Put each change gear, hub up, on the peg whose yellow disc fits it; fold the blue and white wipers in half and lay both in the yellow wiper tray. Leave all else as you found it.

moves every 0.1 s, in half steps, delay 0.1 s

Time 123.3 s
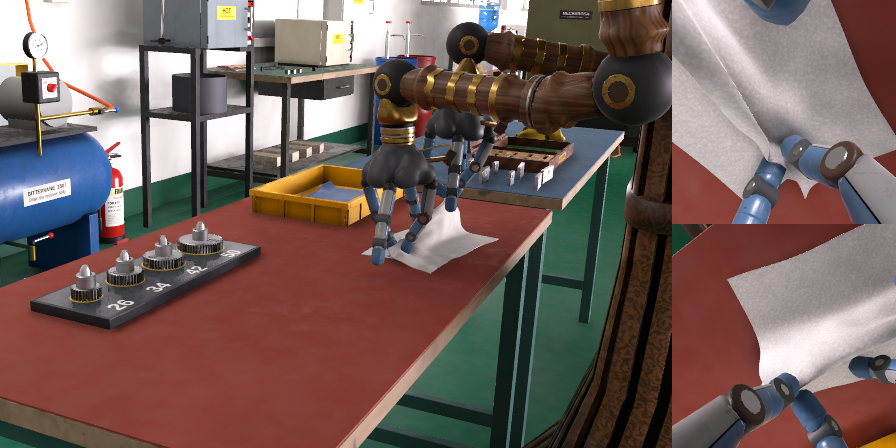C515 R561586639499600500402499521000t500504677i615500677m500522675r385500677e665519630 L531602598507600497594492468000t500510681i638500665m501491683r364500665e602523529

L502478498i494500505r508500505
L504466494502496502500r508500505
L510458490502494504500r508500505
R502492498 L516448484502490506500i497500502r509500505
R502484498 L518436480502488508500i495500503r509500504
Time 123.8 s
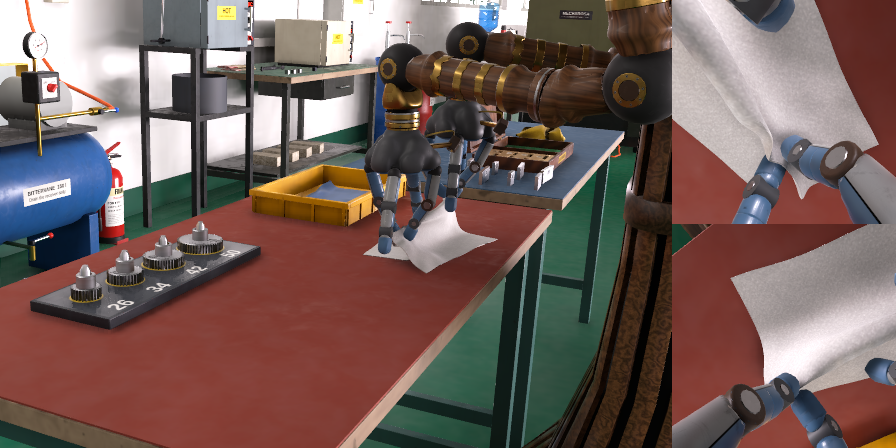C515 R561586639499600500402499521000t500504677i615500677m500522675r385500677e665519630 L533594597506600499595494471000t500510681i629500671m501491683r375500673e605523528

R502482498 L518440480500488508500r507500503
R502482498 L516454484500490506500i498500501r505500502
R502488500 L508474490500494504500i498500501
Li498500501
hold
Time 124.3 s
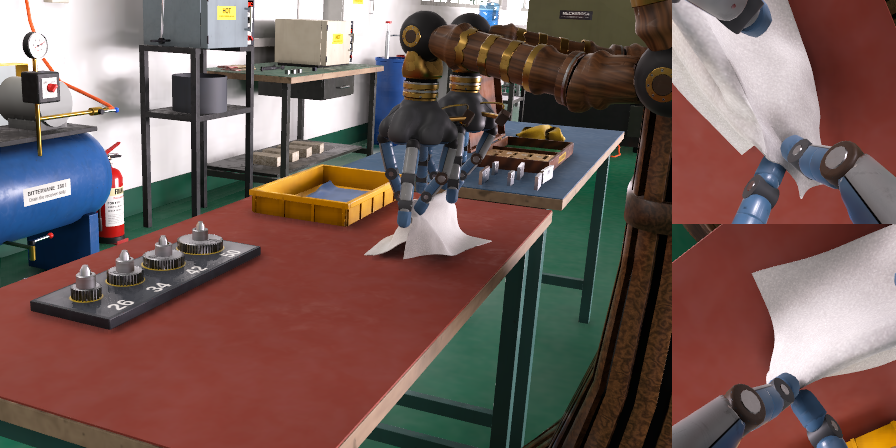C515 R561582639499600500402499521000t500504677i615500677m500522675r385500677e665519630 L536582593500600500598500479000t500510681i624500674m501491683r384500676e614520525

Li498500501
Li498500501
hold
Li498500501
hold
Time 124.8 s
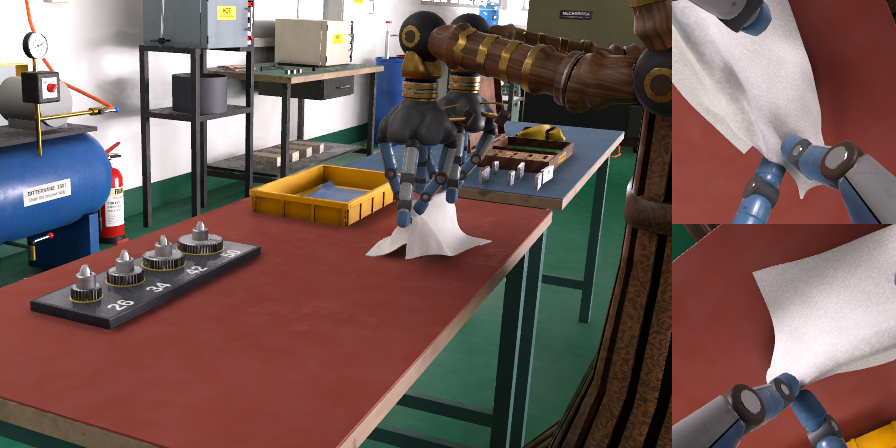C515 R561582639499600500402499521000t500504677i615500677m500522675r385500677e665519630 L536582593500600500598500479000t500510681i622500675m501491683r384500677e614520525

hold
Li499500500
Li499500500
R500498498 L502498500i498500500
R500484498500500502500 L502484500500500502500i497500501
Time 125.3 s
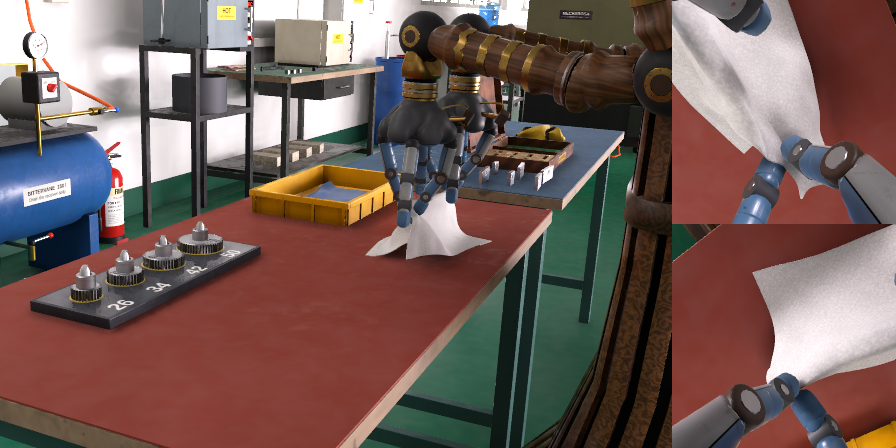C515 R561582639499600500402499521000t500504677i615500677m500522675r385500677e665519630 L536582593500600500598500479000t500510681i620500676m501491683r384500677e614520525

R502466500502500506500 L502466500502500506500i496500502
R506444510502500512500 L504444508502500512500i497500501
R508426524504500516500 L508428522504500516500
R510436552504500512500 L512436552502500512500
R512458580 L516456580
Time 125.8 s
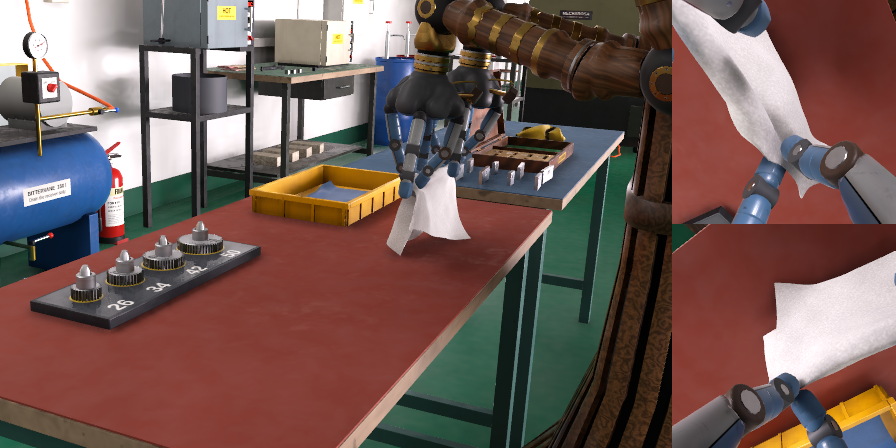C515 R562569643490599502403490521000t500504677i615500677m500522675r385500677e670517629 L536569597491600502597509479000t500510681i615500677m501491683r384500677e616519523

R514480598 L514480600
R512496606 L512496606500500500500
R510502606500500498500 L512502606
R508502604 L512502604502500498500
R502504600 L502504600
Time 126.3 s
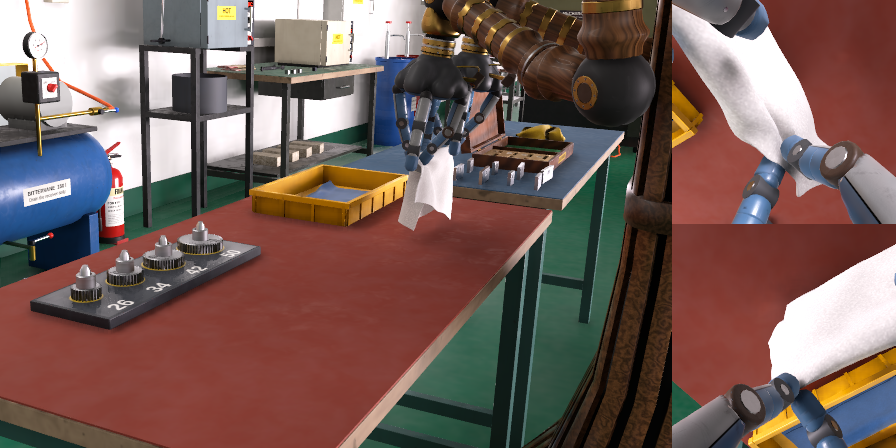C515 R565565671490599501403489520000t500504677i615500677m500522675r385500677e667518630 L540565624489599501597511480000t500510681i615500677m501490683r384500677e596525533

R490504598502500500500 L490506598504500498500
R470506592 L472508594
R452510584 L452510586
R432512570 L432512572
R418512554 L414514556
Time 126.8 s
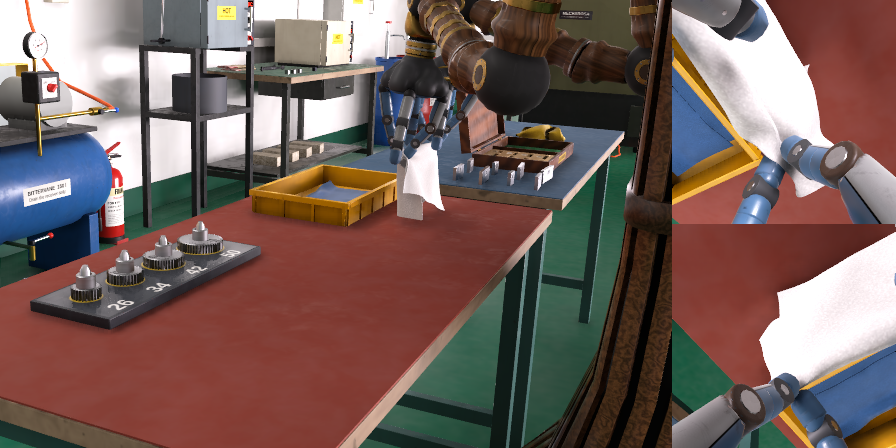C515 R557568697490599501403490520000t500504677i615500677m500522675r385500677e650524637 L533568650489599501597511480000t500510681i615500677m501490683r384500677e564524549

R412516542 L410518544
R414520536 L412520536e430474532
R422522530502500498500 L422524530502500496500
R432526526500500494500 L430528526502500494500
R438530522500500492500 L438532526502500490500
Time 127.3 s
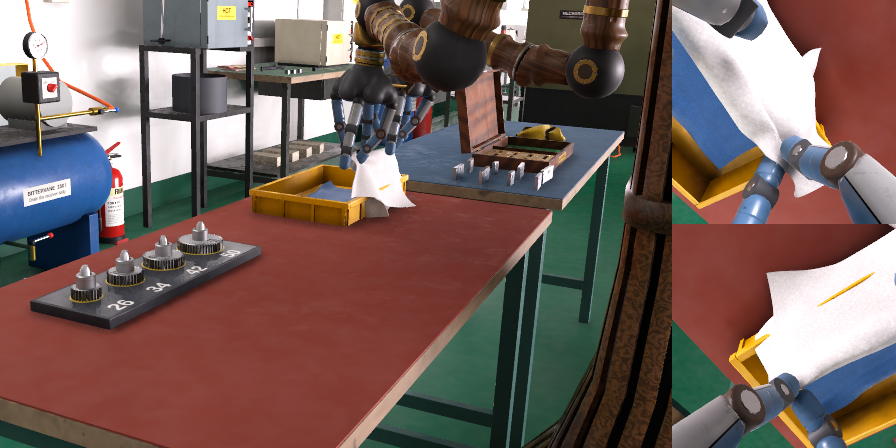C515 R535574708492600501402492520000t500504677i615500677m500522675r385500677e625526647 L510574662491600501598509480000t500510681i615500677m501490683r384500677e543517560

R442534522500500492500 L440534524500500490500
R446536520500500492500 L442536522500500490500
R450534520500500494500 L448536520502500492500
R456530516502500496500 L456534516502500496500
R464528514 L464530514502500498500
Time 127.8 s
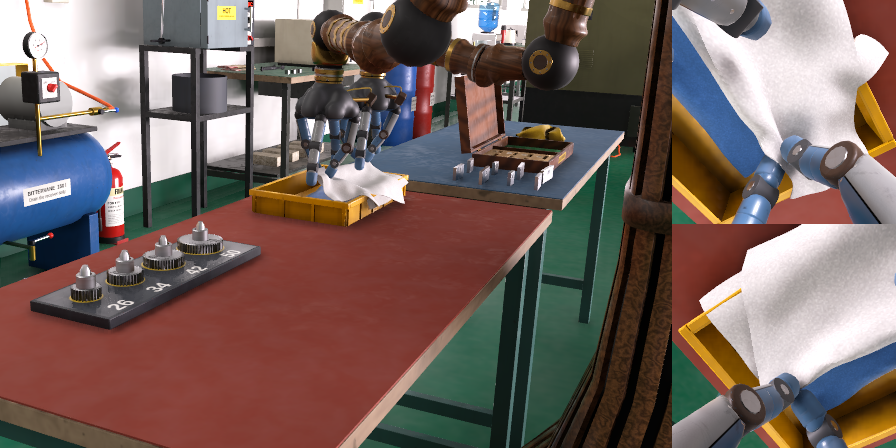C515 R519584715500600499402500520000t500504677i615500677m500522675r385500677e606523654 L495584669499600499598500480000t500510681i615500677m501490683r384500677e531509570

R468528512 L468528512
R470528512 L468528512
R470528512 L468530510
R468528512 L466528510
R470528510 L470526510
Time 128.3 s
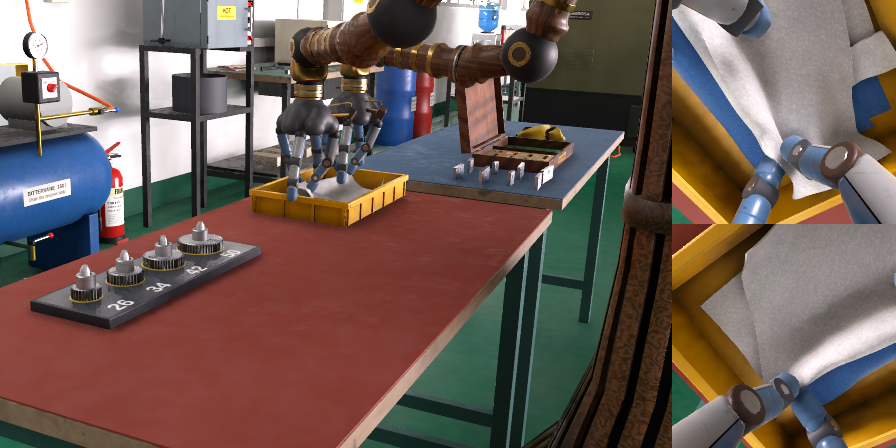C515 R510593720501600500402501520000t500504677i615500677m500522675r385500677e596520659 L485593673500600499598500480000t500510681i615500677m501490683r384500677e526502578

R474524508 L474524510
R484512504 L484514506
R496502500
hold
hold
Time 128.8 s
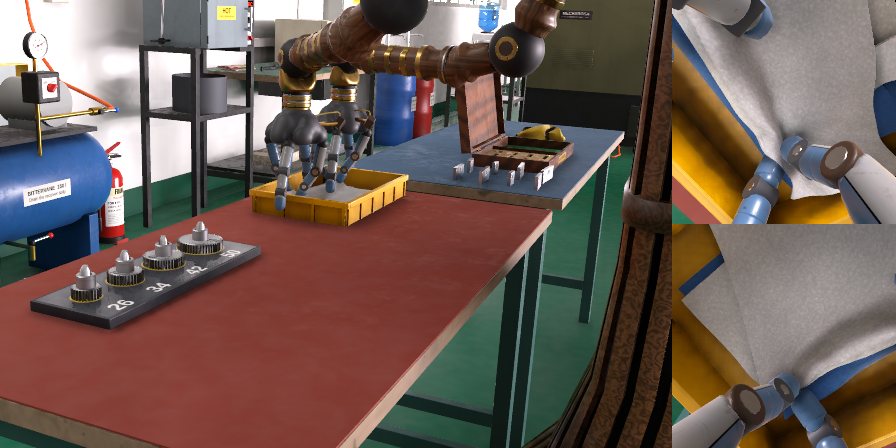C515 R505598722500600500402500520000t500504677i615500677m500522675r385500677e591518661 L480598675500600500598500480000t500510681i615500677m501490683r384500677e524497585

hold
hold
hold
R500498498 L500498496
hold
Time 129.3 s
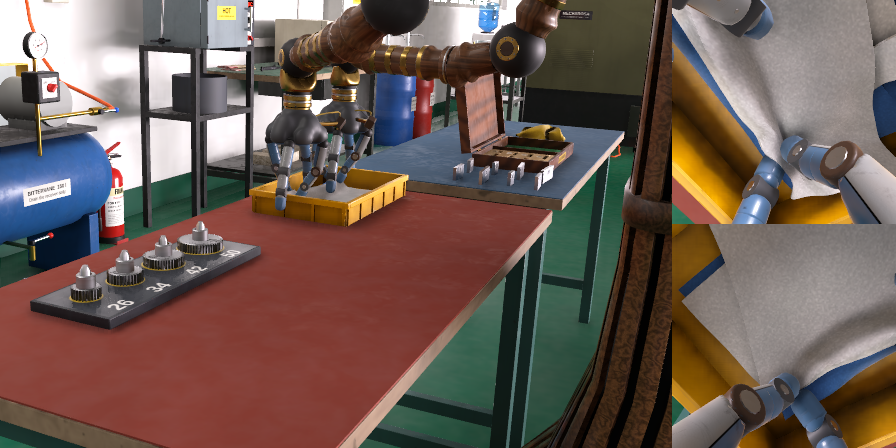C515 R505598722500600500402500520000t500504677i615500677m500522675r385500677e591518661 L480598675500600500598500480000t500510681i615500677m501490683r384500677e524497584

hold
R502494498 L500496496
Rt500498500i505500498m500498499r495500498 L500494496t500491494i505500498m499514492r495500498
R500494498t500483504i518500491m500503502r485500492 L502492498t500506498i515500492m499498496r483500491
R500492498t500471503i519500489m500508503r475500485 L502492498t500518498i525500485m499483496r476500486
R502490498t500468504i520500487m500509504 L500492496t500519500m499477499r479500486
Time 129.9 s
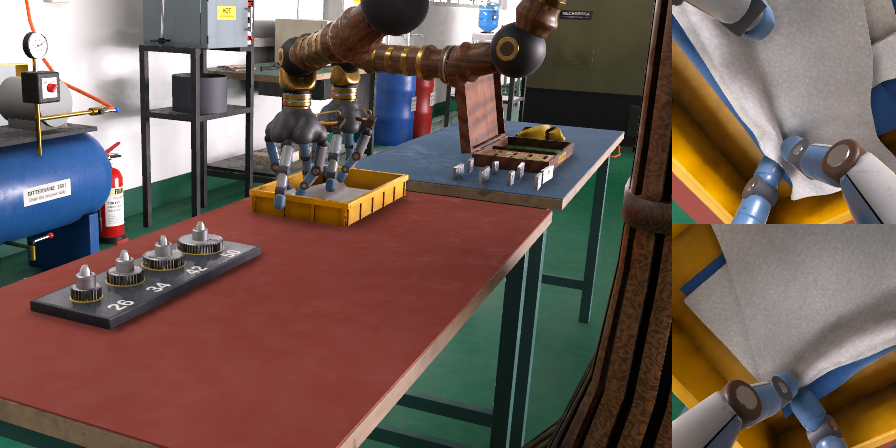C515 R505597722500600500402500520002t500500677i621500675m500522675r379500675e591518661 L480597675500600500598500480000t500511680i620500675m501491682r379500674e524498584

R502488498t500481500i514500489r485500489 L500488496t500516499i514500490m500478499r484500488
R500474496t500491499i512500491r491500493 L502474496t500507500i509500493m500489500
R500458496t500498498i507500494 L502458498
R502440498 L502440498e486498490
R502430498 L502430496e484496488
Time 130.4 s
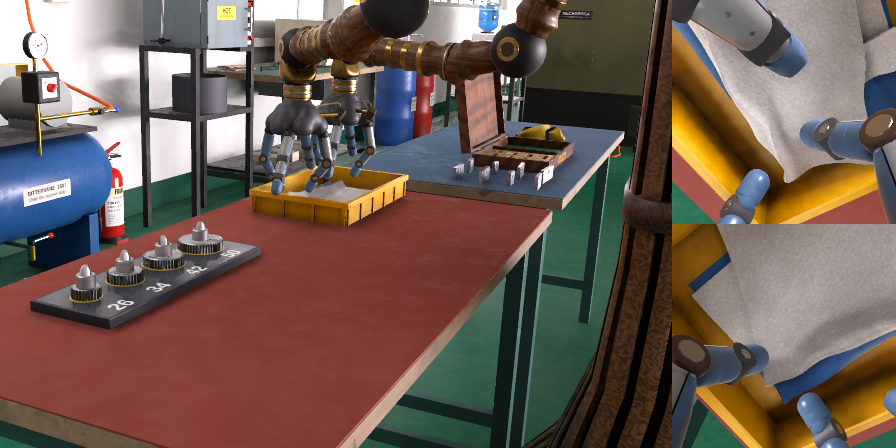C515 R505591722500600500402500520041t500469679i645500658m500530679r354500658e591518661 L480591675500600500598500480042t500531679i645500659m500469679r355500658e523499582

R500438498 L500440496
R500456498 L502458498
R502478498 L502478498
hold
hold
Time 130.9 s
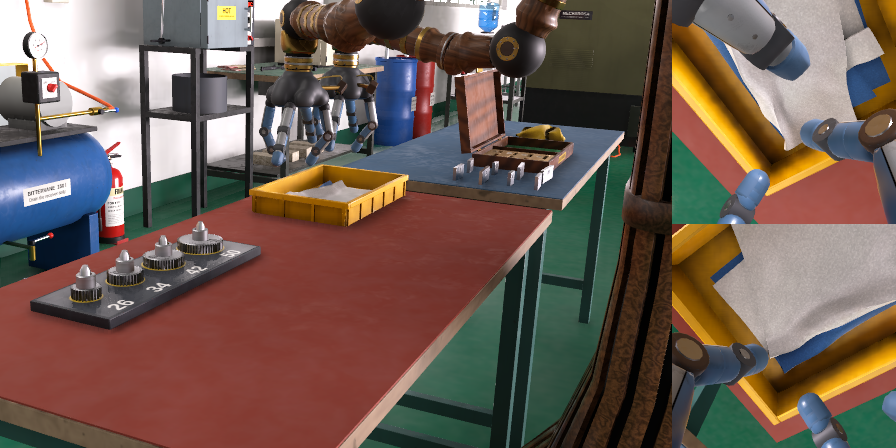C515 R505578722500600500402500520042t500469679i646500657m500530679r354500658e591518661 L480578675500600500598500480043t500531679i646500658m500469679r355500658e521499579

R500498498
hold
hold
R502496496
L502496496
hold
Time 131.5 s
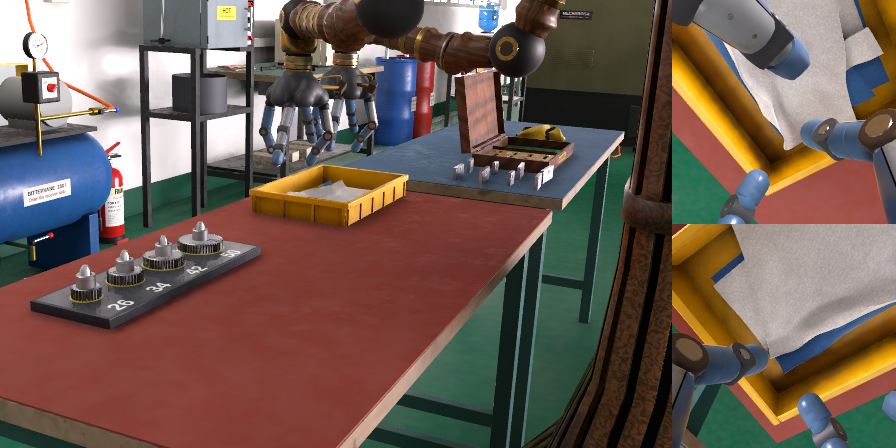C515 R505578722500600500402500520042t500469679i646500657m500530679r354500658e591518661 L480578675500600500598500480043t500531679i646500658m500469679r355500658e521499579

hold
hold
R504500494 L504500496500494500500
R506502492 L506500494500486500500
R510502488500502500500 L508498492502478498500
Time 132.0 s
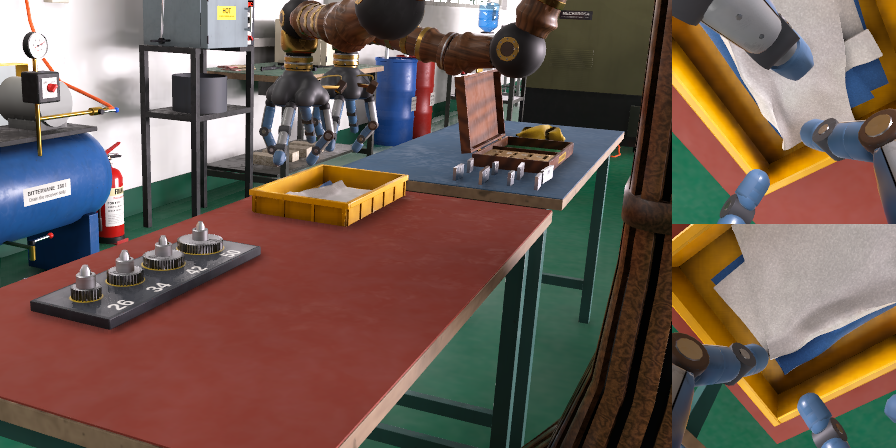C515 R506579721500600500402500520042t500469679i646500657m500530679r354500658e591518661 L481578675500600500599500483043t500531679i646500658m500469679r355500658e522499579

R512504486500504500500 L510498490502472498500
R514508484500504500500 L512500490502466498500
R516510484500504500500 L514500490502464498500
R518514480500506500500 L514502490502464498500
R518520478500506500500 L512500490502464498500
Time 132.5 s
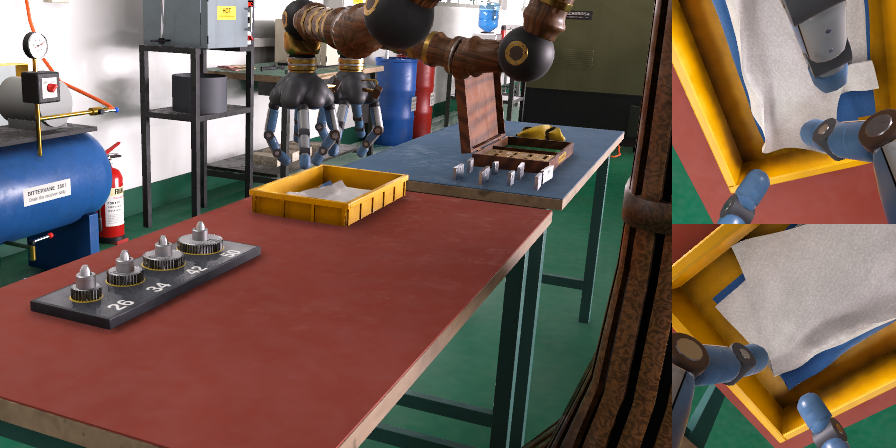C515 R509581718500600500403500524042t500469679i646500657m500530679r354500658e595520659 L484578673502600502599498513043t500531679i646500658m500469679r355500658e525503576

R514524478500508500500 L514500490502464496500
R514528478500510500500 L514500490502464496500
R512528480500510500500 L512500488500464498500
R508526484500510502500 L514500488500464498500
R508524486500508502500 L514500492502466498500
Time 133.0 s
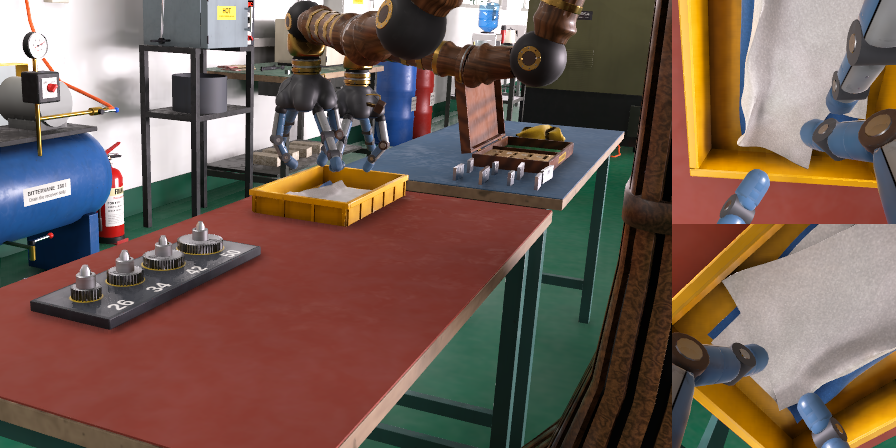C515 R512589712500600500405500532042t500469679i646500657m500530679r354500658e600522656 L487579671504600504588495547043t500531679i646500658m500469679r355500658e530506574

R506522488500506500500 L514502490502466498500
R504518490500504500500 L512500490502464498500
R502516494500502500500 L512500490502464496500e508508490
R500514496 L514502490502464496500e508508490
R500514496 L512500488502464498500
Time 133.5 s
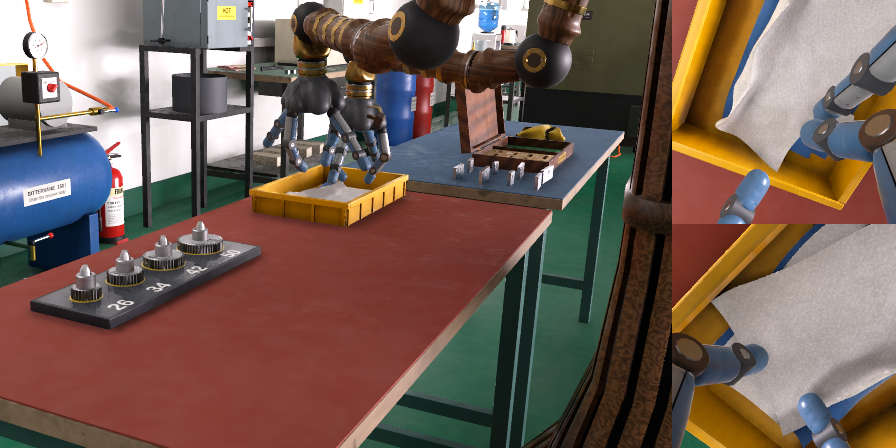C515 R514595710500600500407500536042t500469679i646500657m500530679r354500658e602522655 L490580669505600507567491574043t500531679i646500658m500469679r355500658e534510571

R502514496 L512500490502466498500
R502514496 L512500490500470498500
R502510498 L510500492500476498500
R502508498 L508500494500484498500
L504500496500492500500
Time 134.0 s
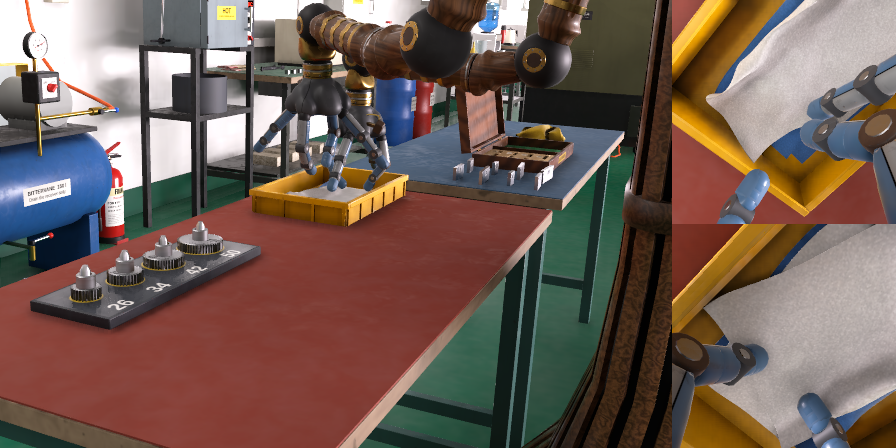C515 R514599710500600500407500536042t500469679i646500657m500530679r354500658e602522655 L493580667505599509543490590043t500531679i646500658m500469679r355500658e539513568

hold
hold
hold
R500506498
R500512498
R498508502500496500500
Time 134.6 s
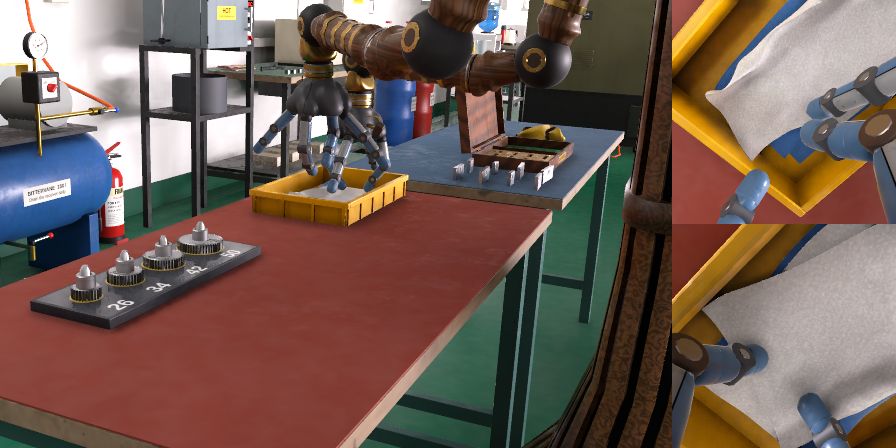C515 R514600710500600500407500536042t500469679i646500657m500530679r354500658e602522655 L493580667504599509541490591043t500531679i646500658m500469679r355500658e540513568

R496502508502490500500
R494500514502484500500
R492498516500480500500
R490498518500476500500
R490498520500476500500
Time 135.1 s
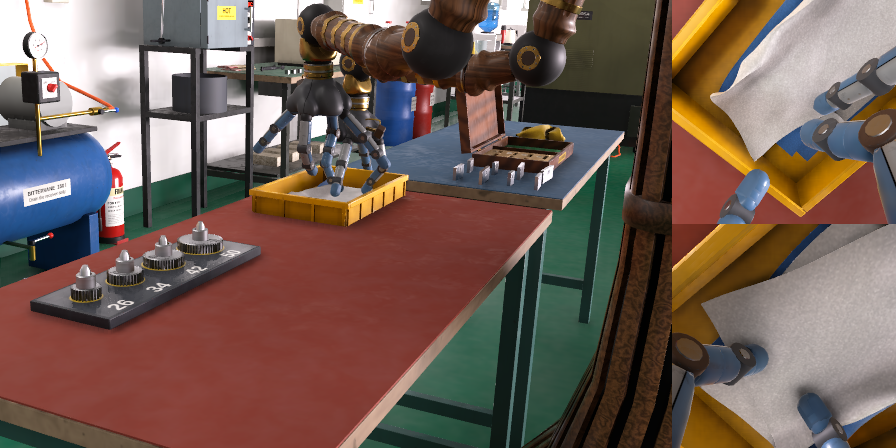C515 R512601713500600500403500525042t500469679i646500657m500530679r354500658e599521656 L493580667504599509541490591043t500531679i646500658m500469679r355500658e540513568

R490496520500476502500
R490496518500478502500
R492490512502484500500
R496482506502490500500
R502472506502500500500
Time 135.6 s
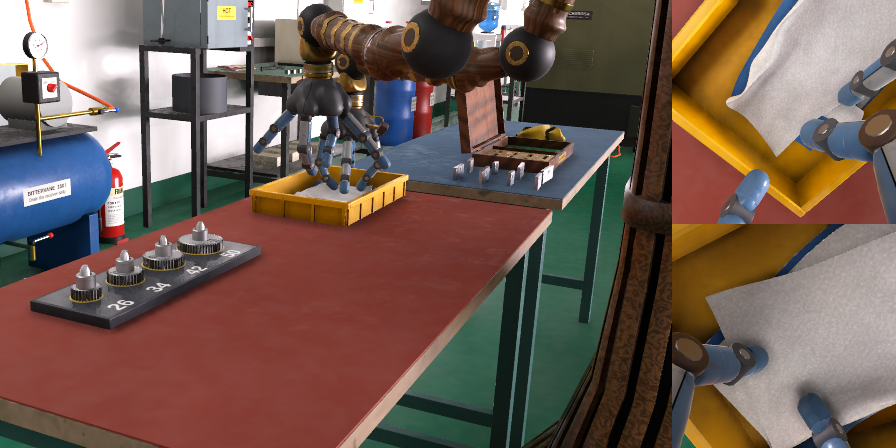C515 R509601719500600500400500505041t500469679i646500657m500530679r354500658e595520660 L493580667504599509541490591043t500531679i646500658m500469679r355500658e540513568

R506460510500508500500
R512444520500516500500
R514434528500520500500
R512444524500518500500
R510460516500514500500
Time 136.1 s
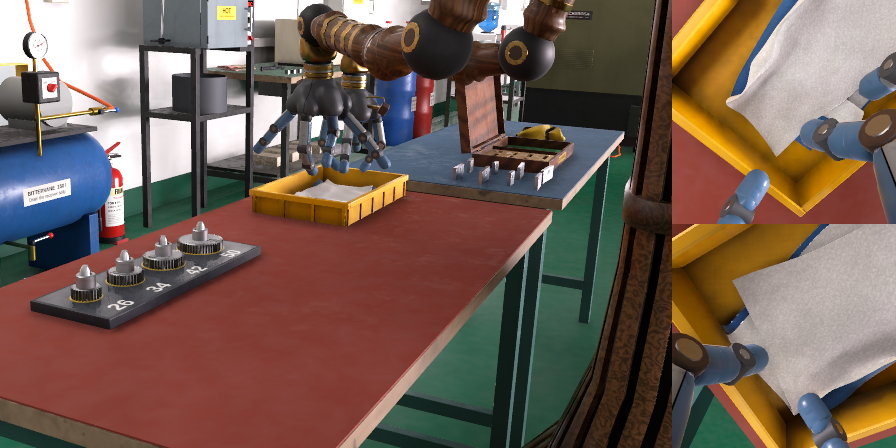C515 R511588724500600500401500513041t500469679i646500657m500530679r354500658e595520660 L493580667504599509541490591043t500531679i646500658m500469679r355500658e540513568

R506478508500508498500
hold
hold
hold
R512496510 L516500508
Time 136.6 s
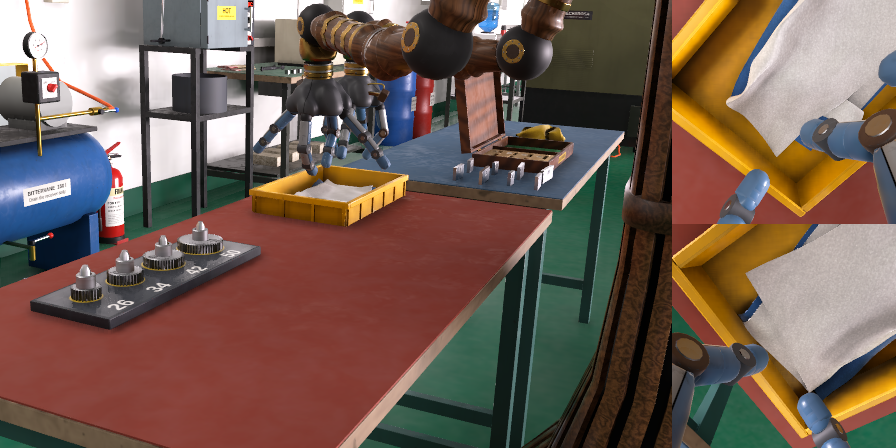C515 R512583726500600500402500520041t500469679i646500657m500530679r354500658e594519661 L493580667504599509541490591043t500531679i646500658m500469679r355500658e540513568

R524496526 L530502518502500500500
R540496546 L544506528
R552496560 L554508536
R558494566 L560510540
R556494564 L560510540502500498500
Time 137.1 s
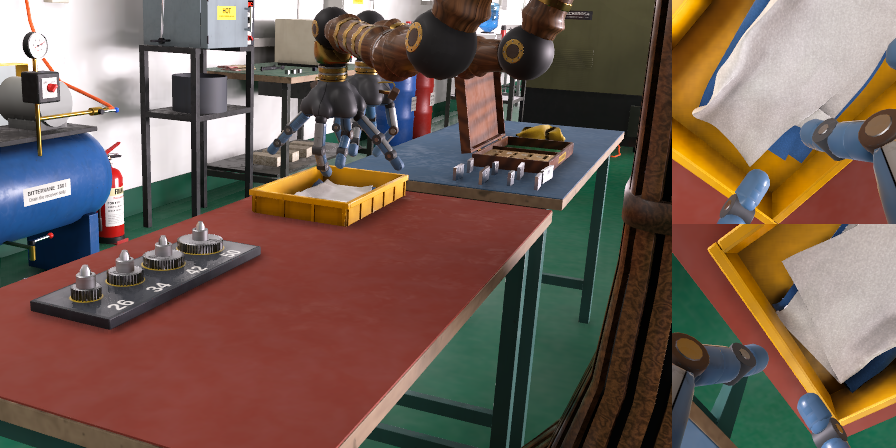C515 R520583736500600500402500520041t500469679i646500657m500530679r354500658e596519664 L502582673504599510541489591043t500531679i646500658m500469679r355500658e542513571

R544496550 L556514538
R530496532 L552518536
R516496516 L540524534504500500500
L530530532
L522536530
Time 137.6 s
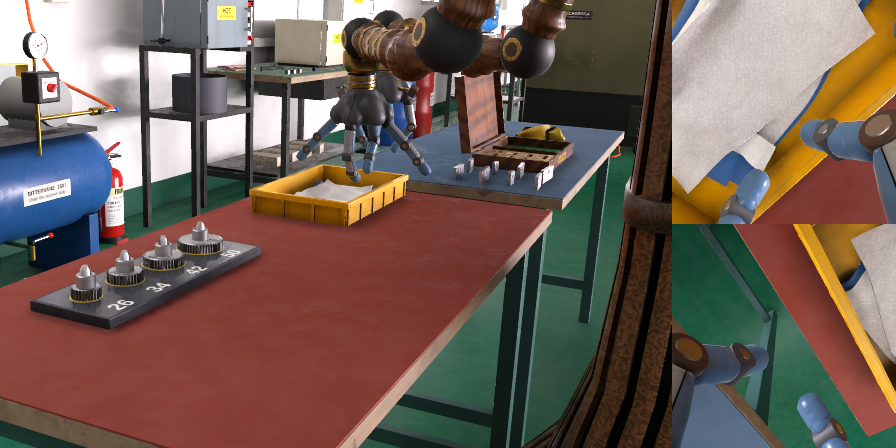C515 R530582748500600500402500520041t500469679i646500657m500530679r354500658e597519667 L516587684505599510541488591043t500531679i646500658m500469679r355500658e545511577

L516538528
L510534520
L504526510
L502522500
L498520492
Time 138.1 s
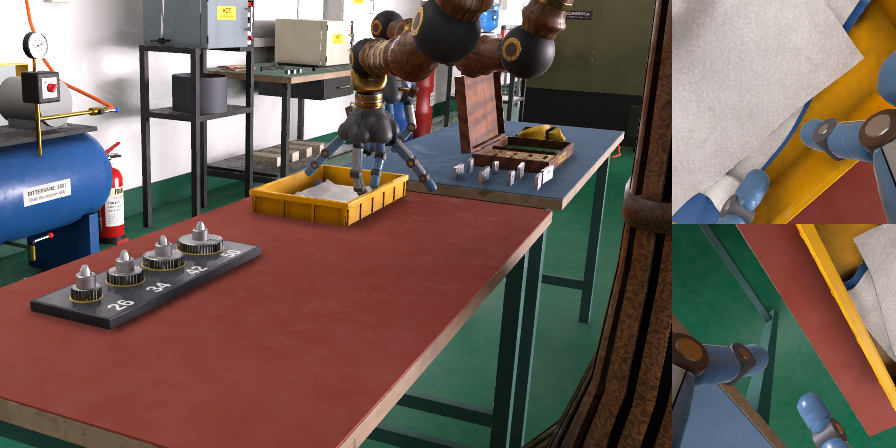C515 R530582748500600500402500520041t500469679i646500657m500530679r354500658e597519667 L520597691505599511541488590043t500531679i646500658m500469679r355500658e545508584

L494512478
L490502466e494510476
L488500462500500500500e494512472
L488500462
L488498462
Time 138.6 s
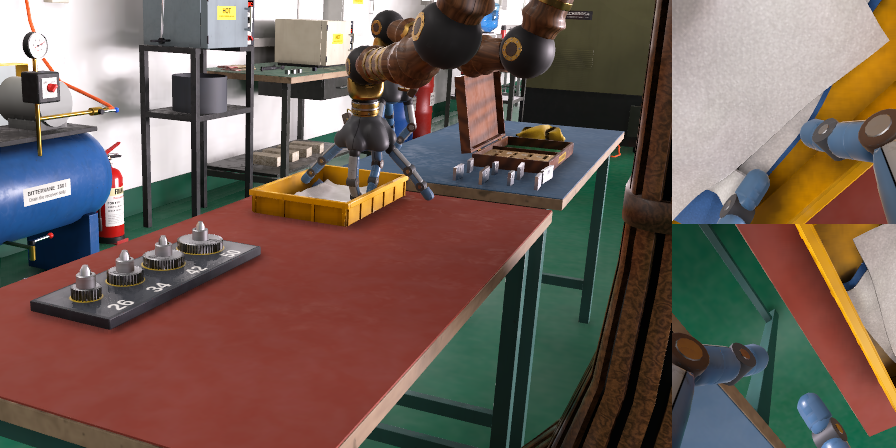C515 R530582748500600500402500520041t500469679i646500657m500530679r354500658e597519667 L518600686505599511541488590043t500531679i646500658m500469679r355500658e545510579

L486498462
L486498462
L488500462
L488500462
L488496462
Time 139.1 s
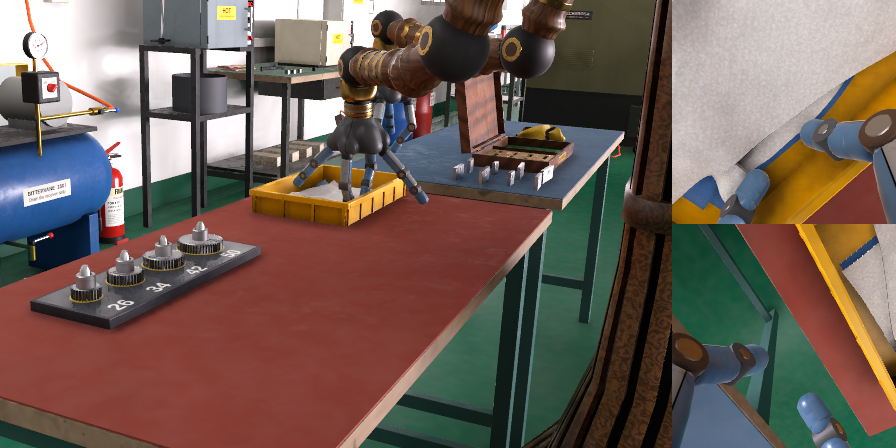C515 R530582748500600500402500520041t500469679i646500657m500530679r354500658e597519667 L514600676505599512541487590043t500531679i646500658m500469679r355500658e547515570

L490482470
L494468480
L498452490
L500442494
L500444498
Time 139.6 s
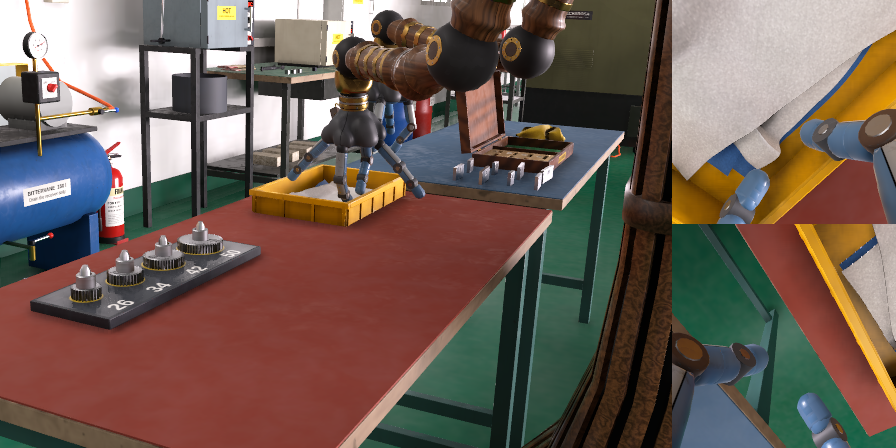C515 R530582748500600500402500520041t500469679i646500657m500530679r354500658e597519667 L512593669505599512541487590043t500531679i646500658m500469679r355500658e549517565

L500458498
L500476498
hold
hold
hold
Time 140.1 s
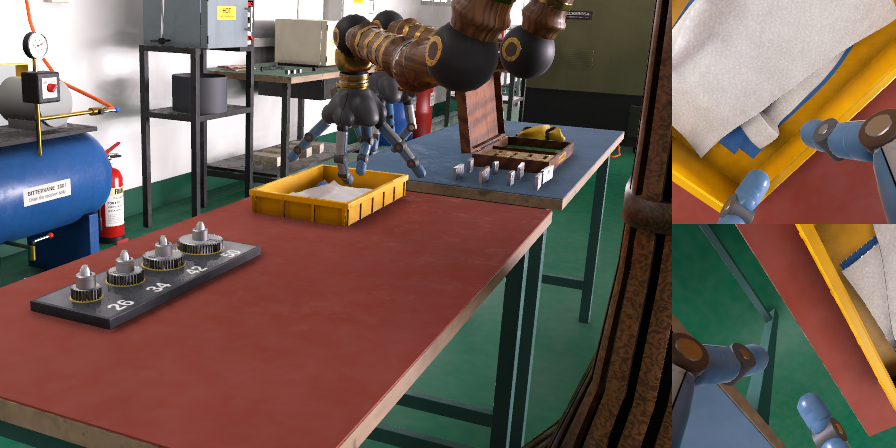C515 R530582748500600500402500520041t500469679i646500657m500530679r354500658e597519667 L512584669505599511541488590043t500531679i646500658m500469679r355500658e549517565

R492498482500502504500 L502504500
R482500464502504506500 L500508504
R470502444502508508500 L496514506
R460502428504510512500 L494520508
R456504416504510514500 L496522508
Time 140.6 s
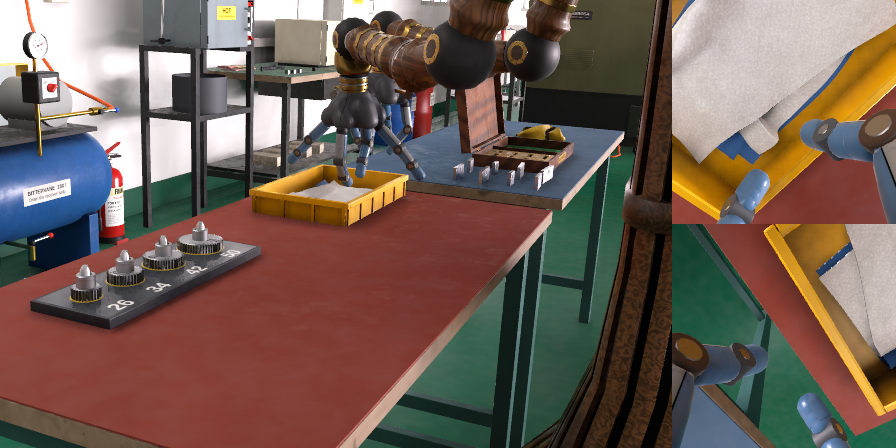C515 R526583741496600501403496523041t500469679i646500657m500530679r354500658e599520664 L511587671505599511541488590043t500531679i646500658m500469679r355500658e548517566

R456508416502510516500 L498522506
R466520434502508512500 L500522504
R478534456502506508500 L500520502
R490546478 L500520500
R498550492 L500520498
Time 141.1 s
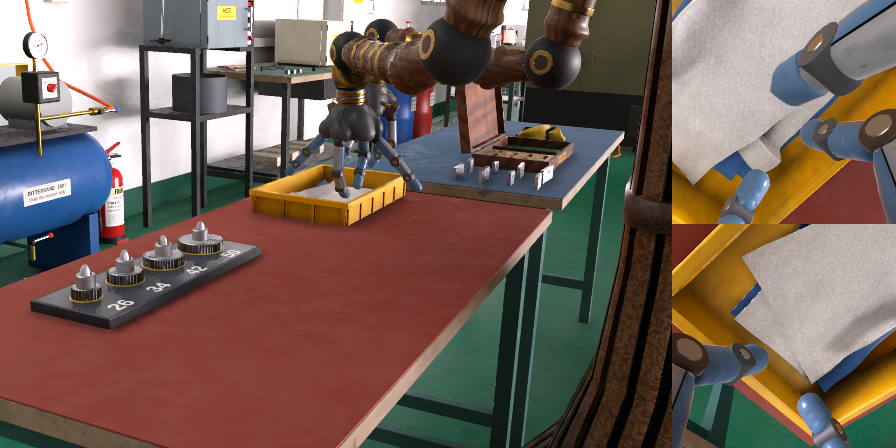C515 R515588723486599505406485531042t500469679i646500657m500530679r354500658e607523655 L510593673505599511541488590043t500531679i646500658m500469679r355500658e547515569

R500546498 L500518498
R502536498 L500512498
R502520498
L502500496
L502498496
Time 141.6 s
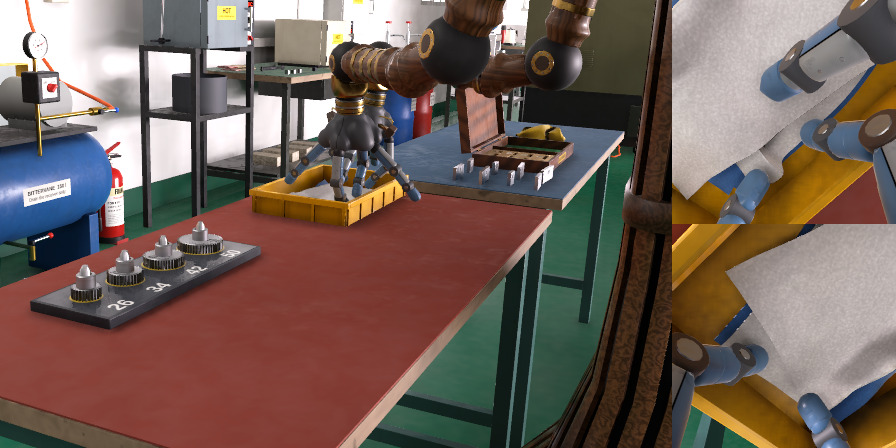C515 R515599723486599505406485532042t500469679i646500657m500530679r354500658e607523655 L510598673505599511541488590043t500531679i646500658m500469679r355500658e547515569

hold
hold
R502506498 L500506498
R502512496 L500512498
R500508496 L502512498
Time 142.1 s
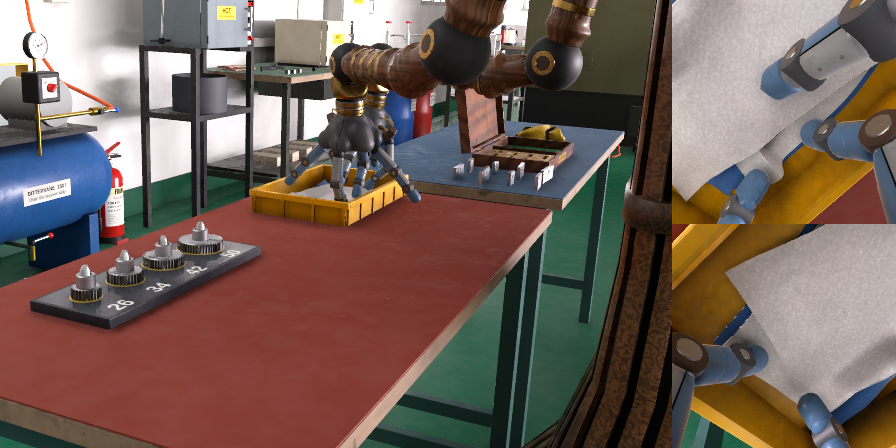C515 R515600723486599505406485531041t500469679i646500657m500530679r354500658e607524655 L510599673505599511541488590043t500531679i646500658m500469679r355500658e547515569

R500500498 L500510496
L498506488
Rt500499501 L494500480
L492498476
L494498478
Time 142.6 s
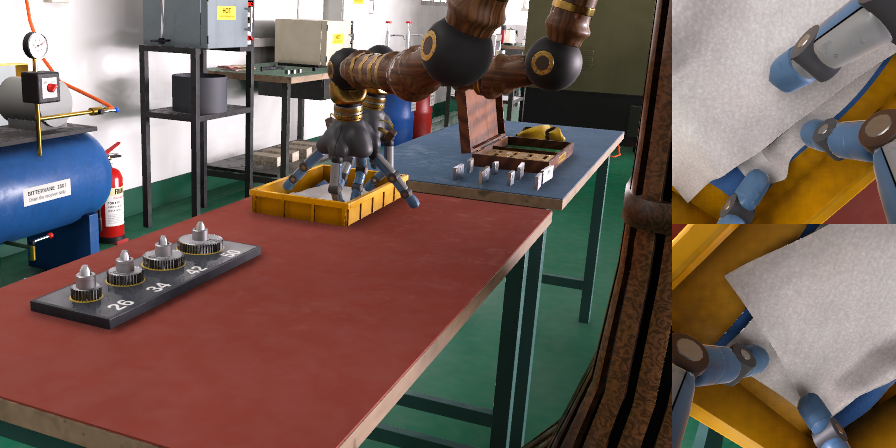C515 R515601723486599505406485531041t500470678i646500657m500530679r354500658e607523655 L509601670505599511541488590043t500531679i646500658m500469679r355500658e547516568

Rt500498501 L496492482
L496482486
L498464492
L498446496e490498496
Rt500498501 L496444496500504500500
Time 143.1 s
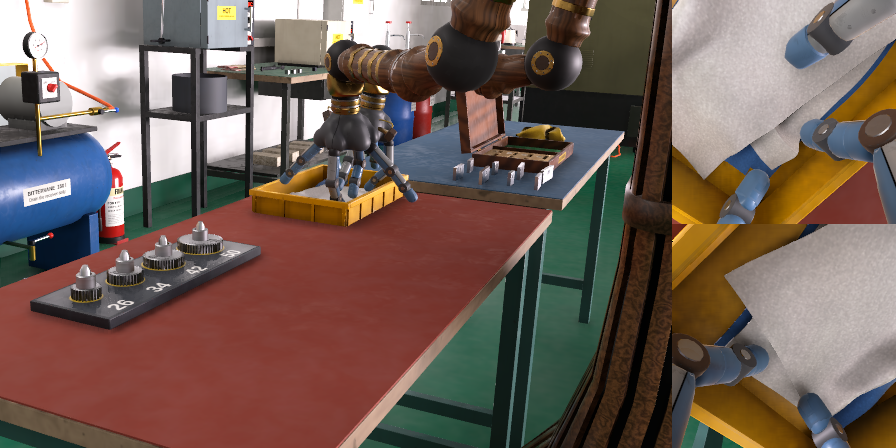C515 R515601723486599505406485532041t500470679i646500657m500530679r354500658e607523655 L508595667505599512541487590043t500531679i646500658m500469679r355500658e549517565

L490454496498510502500
L490472496496520504500
L490486498496528506500
Rt500497501 L488492496498534506500
L486494494498536506500
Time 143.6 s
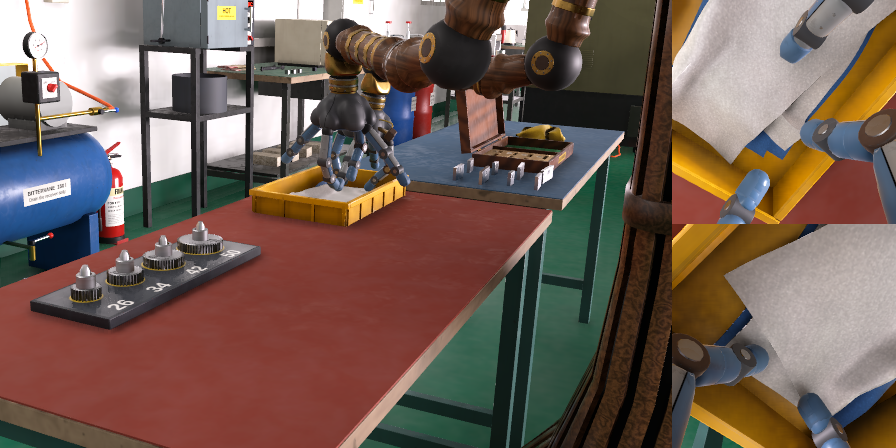C515 R515601723486599505406485532041t500470679i646500657m500530679r354500658e607523655 L505587666503600509557491582043t500531679i646500658m500469679r355500658e546517565

L486496494498534506500
L486496496498534508500
L484496494496534508500
L484498494496534508500
L484498494498536506500
